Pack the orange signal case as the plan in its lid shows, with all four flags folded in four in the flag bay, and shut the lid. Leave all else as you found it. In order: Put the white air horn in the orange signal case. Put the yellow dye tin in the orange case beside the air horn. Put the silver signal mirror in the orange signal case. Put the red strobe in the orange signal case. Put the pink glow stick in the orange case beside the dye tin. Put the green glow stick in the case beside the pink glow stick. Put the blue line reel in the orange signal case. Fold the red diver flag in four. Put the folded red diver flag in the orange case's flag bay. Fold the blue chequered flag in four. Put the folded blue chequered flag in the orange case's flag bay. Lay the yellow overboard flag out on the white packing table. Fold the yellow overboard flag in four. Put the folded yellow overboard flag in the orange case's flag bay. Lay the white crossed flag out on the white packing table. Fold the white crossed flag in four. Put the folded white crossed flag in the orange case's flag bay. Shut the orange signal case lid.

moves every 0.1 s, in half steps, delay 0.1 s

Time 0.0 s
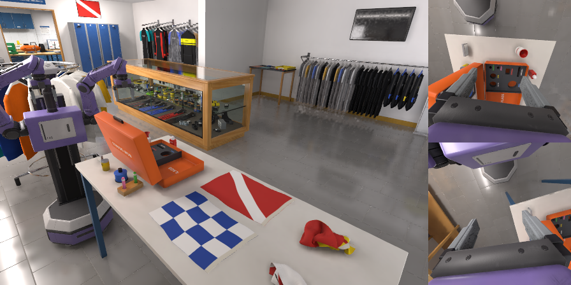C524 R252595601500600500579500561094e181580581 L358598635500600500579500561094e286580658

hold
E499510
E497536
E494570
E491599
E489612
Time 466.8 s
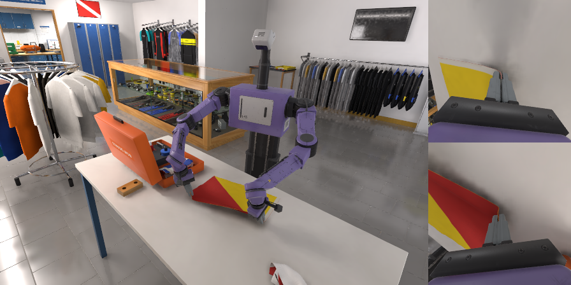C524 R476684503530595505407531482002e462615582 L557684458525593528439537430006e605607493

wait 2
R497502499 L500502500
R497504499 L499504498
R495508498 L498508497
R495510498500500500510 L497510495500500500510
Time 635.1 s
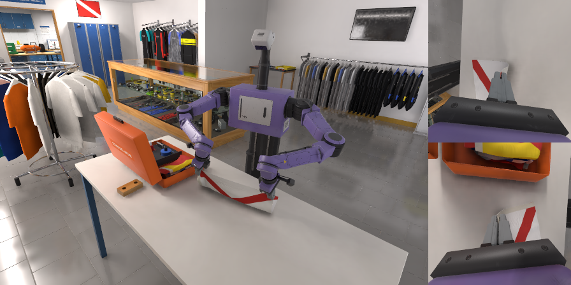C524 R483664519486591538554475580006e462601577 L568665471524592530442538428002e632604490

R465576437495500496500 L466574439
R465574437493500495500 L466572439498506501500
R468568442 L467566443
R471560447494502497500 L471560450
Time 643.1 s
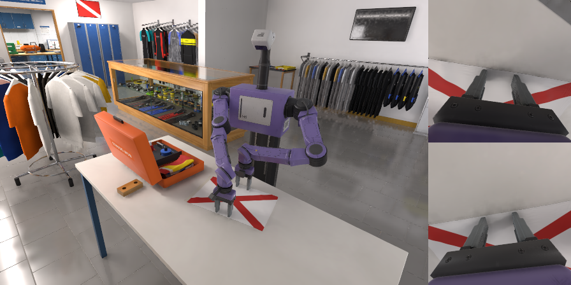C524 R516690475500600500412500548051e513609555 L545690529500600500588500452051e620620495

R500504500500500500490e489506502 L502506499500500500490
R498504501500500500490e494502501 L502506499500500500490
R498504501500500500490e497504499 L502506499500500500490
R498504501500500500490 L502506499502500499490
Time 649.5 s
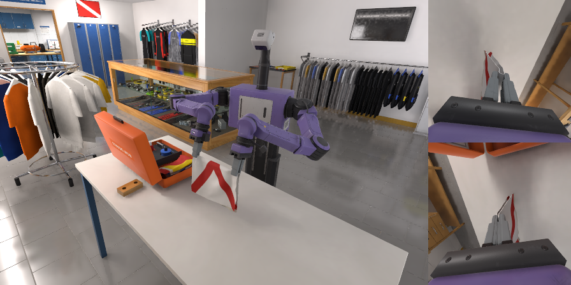C524 R481632507477594475564533569003e450587593 L525632467478595476436467430012e615609490

R502500503
R501500502500502500500
hold
L500500500
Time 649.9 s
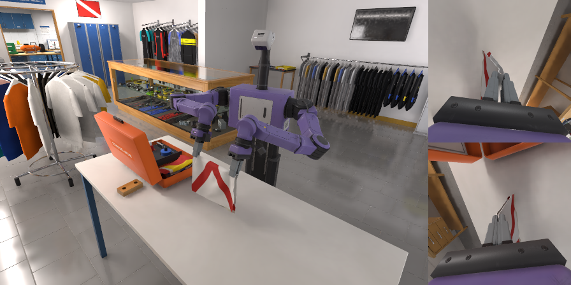C524 R481632508476594477567534566003e450586592 L523632465476594476433466434012e615608490

hold
hold
hold
hold
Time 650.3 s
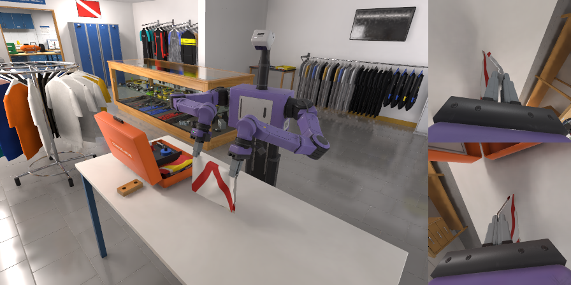C524 R481632508476594476567534566003e450586592 L523632465476594476433466434012e615608490

R500502500498500501500 L500502500
R500508500 L501508502
R501516502 L501518502
R502526503 L502526503498500501500
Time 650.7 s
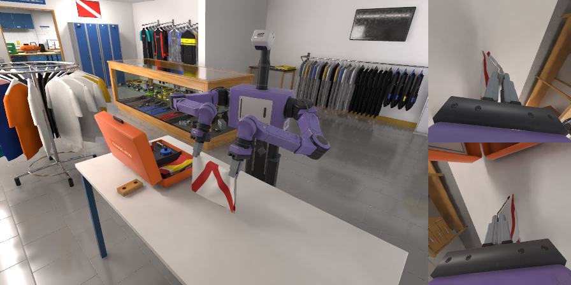C524 R481632508476594476567534566003e450586592 L523632465476594476433466434012e615608490

R506532506498500501500 L505532504
R510536508497500502500e499524505 L510536508498500504500
R516534516 L515534514498500504500
R522530522496500505500 L522530522496500505500e534524510
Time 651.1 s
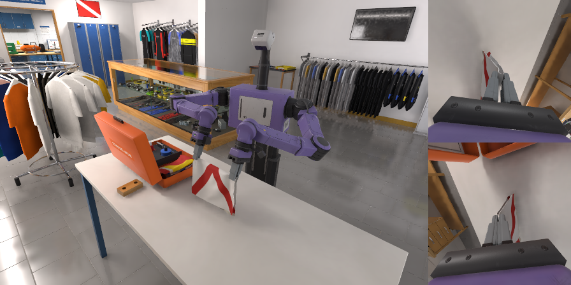C524 R482637509475594475567535566003e449588593 L524637466475594475433465434012e617610491

R528524528 L528522528e538522510
R534518534496500505500 L532518535496500505500
R536516537496500505500 L536518537
R537516539 L537518539496500505500
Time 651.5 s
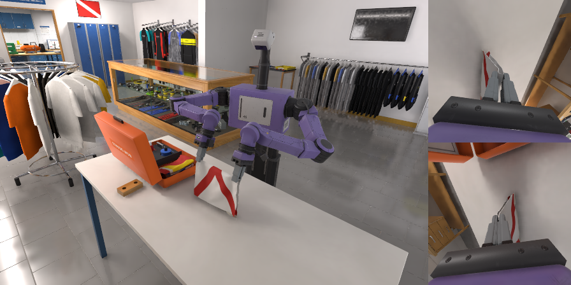C524 R485641512473593473566538565003e449591594 L527641469473592473434462435012e623613492

R537520539496500505500 L538522538
R538524541e501512502 L539524539496500505500e550514515
R539530539498500504500 L540528541e551516516
R540534541498502504500 L540532541498500504500
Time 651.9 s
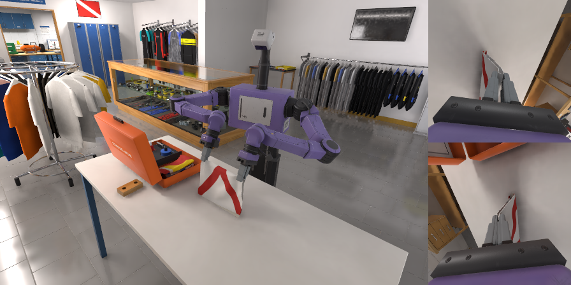C524 R491644518471591471565541564003e449591594 L533644475471591471435459436012e631614493

R541538543 L541536543
R542544545498500501500 L541544543
R544550544501500497500 L542550545501500497500
R545556545502500496500e508530493 L542556545502500496500e544512523
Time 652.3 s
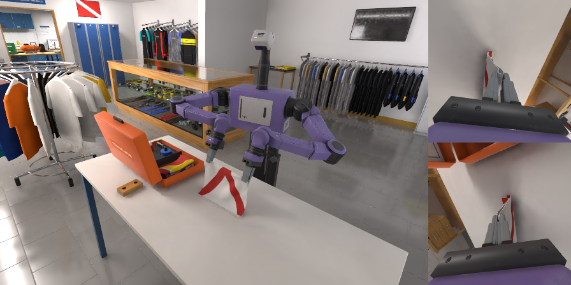C524 R497649524469590470565543563003e449593594 L540650481469590470436457437012e639616496

R545560545504500495500e509536492 L543560546504500495500e543514526
R543562546504500495500e510538494 L545564545504500495500e543514526
R545564545504500495500e512538493 L545564545504500495500e542510524
R546564547504500495500e514538492 L545564545506500494500e541506522
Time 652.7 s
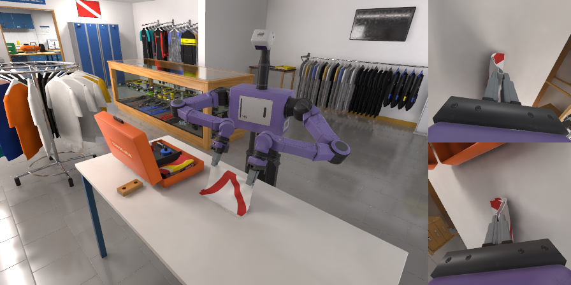C524 R504658531471591472565541564003e451598593 L546658488471591471435459436012e646618499

R545564545504500495500e516538491 L546564547506500494500e537506524
R543564546506500494500e517540493 L546564547506500494500
R543564546506500494500 L545564545504500495500
R545564545506500494500 L543564546504500495500
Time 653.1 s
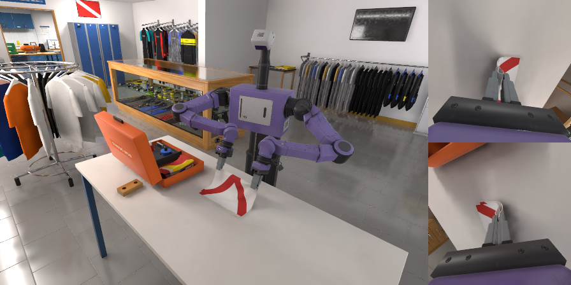C524 R511668538473593474566537565003e453604591 L554668495474593474434463435012e652619503

R546564547504500495500 L545564545504500495500
R545562545504500495500e521542492 L543562546506500494500
R541558543504500495500e521542497 L541558543
R537552539504500495500e520538498 L537552539505500497500
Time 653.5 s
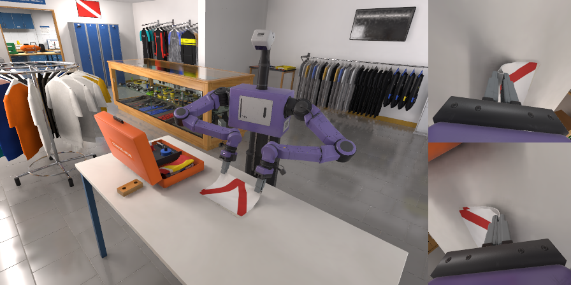C524 R519678545476594476567534566003e456610590 L561678502476594476433466434012e657619506

R527540530e516530500 L529540529503500498500
R520528523 L522530522503500498500
R513516514502500499500
R506508506502500499500 L506508506
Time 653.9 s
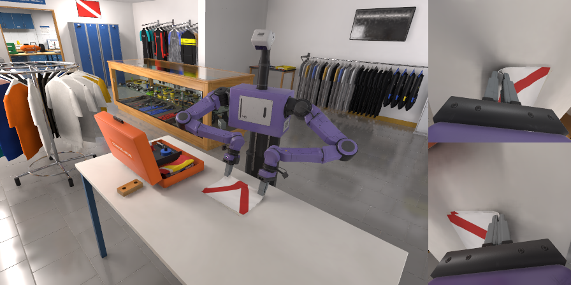C524 R524685550478595478568532566003e458615589 L566685507477595478432468433012e660619509

hold
hold
hold
R501500502 L501500502
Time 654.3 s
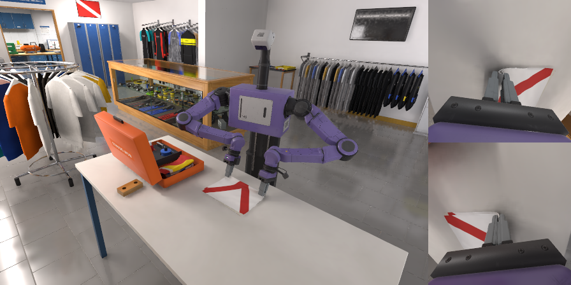C524 R524686551478595478568531567003e459616589 L566686508478595478432469433012e661619509

hold
R502502503 L502502503
R505502504500500500510 L504502502500500500504
R505502504500500500506 L505502504
R505500504500500500506 L505500504500500500510
R505498504 L506498506500500500506
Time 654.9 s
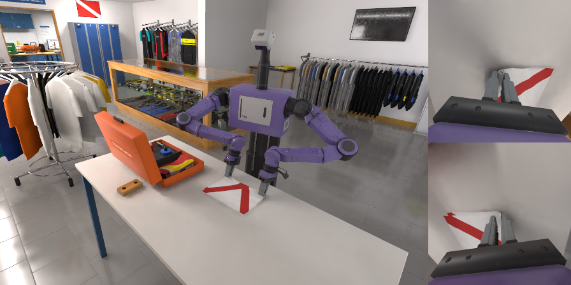C524 R525687551478595478568531567012e459616589 L567687508478595478432469433012e661619509

R506496506500500500514 L506496506
R507494508502500499500 L507494508502500499507
R508492509504500495500 L508492509504500495508
R512490512506500494500 L510490513506500494500
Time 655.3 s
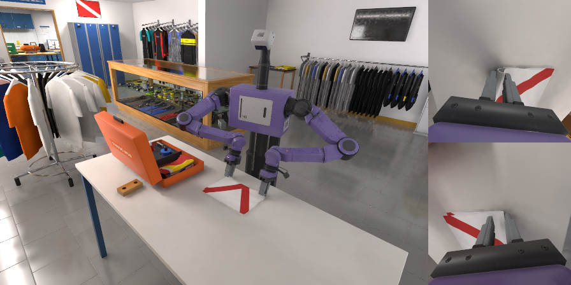C524 R526686552478595479568531567025e459616589 L568686509478595478432469433025e662618509

R515486514508500490500 L514486515508500490500
R516480516510500489500 L516482519510500489500e501496497
R517474518512500488500 L517474518512500488500e500494496
R515466517514500487500 L516466516515500486500e496494493
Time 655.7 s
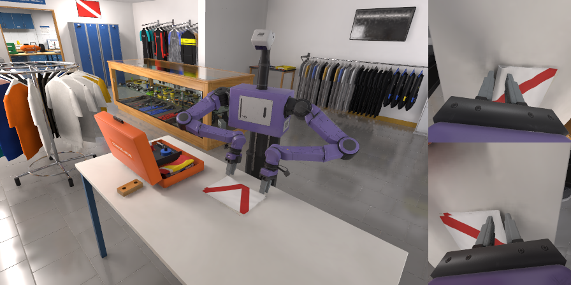C524 R528684554482597482569525568025e459615589 L570684511482597482431474432026e662618509

R513458514515498486503 L514456515517498485500
R507452505517494485500e483478510 L510452513516494484500
R501452495517488485500 L504454511514490485503
R491460480514480487500 L497462511514480487500
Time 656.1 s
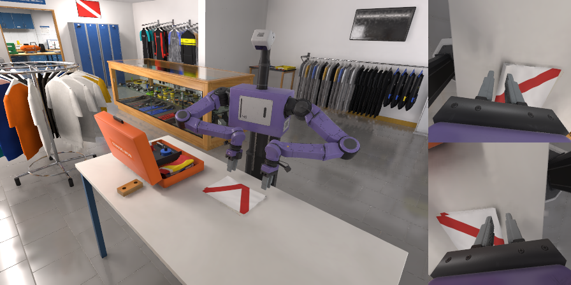C524 R530679556489599489570515570028e457612589 L572679513489599490430485430026e661616507

R480472465511472491505 L491474512511472491505
R473484453509464495500 L486484513509462495500
R465490444507458496503e492492510 L482494513507458496504e471518489
R462494439505454497500e493498509 L479498512505454497500e470520492
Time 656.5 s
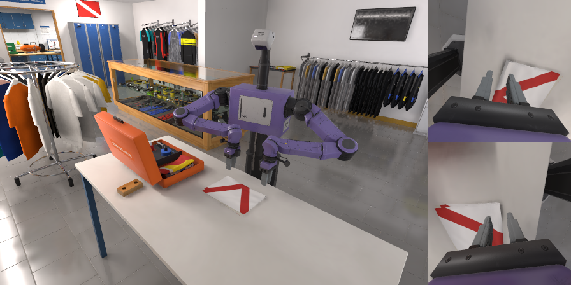C524 R528673552496600495561506579033e455609591 L571674515496600495439493421032e657617504

R461496437503452498503e495502507 L478500513506452499503e470522492
R461498437503452498500e498500501 L478500513503452498500e470518492
R461498437503452498503e501498497 L480500514503452498503e472514491
R461498437503452498500e501498495 L479500512503452498500e472512491
